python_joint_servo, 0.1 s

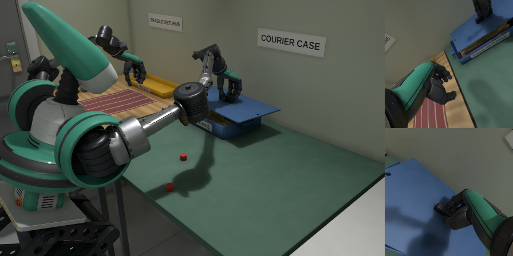R joints 125 12 -89 54 73 -75 46, 755 -45 120, 0 0 -100, 100 -4 0, 13, tips 15 31 124, 21 60 125, 4 59 126, -12 58 122, -28 57 109. L joints 131 69 -74 124 85 -94 54, 500 223 181, 0 0 -100, -100 -1 0, 34, tips 15 -23 124, 21 -71 126, 4 -71 126, -12 -72 122, -27 -73 110. Torso joints 87. Base. Camera -209 -970 601, 58 69 -42, 76 -65 -2
right.servo_j([2.176, 0.208, -1.555, 0.935, 1.271, -1.304, 0.799])
right.gripper.move(0.013)
right.move_thumb(0.015, 0.031, 0.124)
right.move_index(0.021, 0.060, 0.125)
right.move_middle(0.004, 0.059, 0.126)
right.move_ring(-0.012, 0.058, 0.122)
right.move_little(-0.028, 0.057, 0.109)
left.servo_j([2.281, 1.208, -1.286, 2.159, 1.482, -1.632, 0.944])
left.gripper.move(0.034)
left.move_thumb(0.015, -0.023, 0.124)
left.move_index(0.021, -0.071, 0.126)
left.move_middle(0.004, -0.071, 0.126)
left.move_ring(-0.012, -0.072, 0.122)
left.move_little(-0.027, -0.073, 0.110)
torso.move(0.087)
base.move(0.000, 0.000, 0.000)

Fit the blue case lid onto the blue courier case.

right.servo_j([2.176, 0.083, -1.550, 0.832, 1.259, -1.308, 0.820])
right.gripper.move(0.000)
right.move_thumb(0.014, 0.045, 0.120)
right.move_index(0.020, 0.051, 0.123)
right.move_middle(0.004, 0.055, 0.124)
right.move_ring(-0.012, 0.056, 0.121)
left.servo_j([2.282, 1.209, -1.285, 2.161, 1.483, -1.633, 0.945])
left.move_thumb(0.015, -0.023, 0.125)
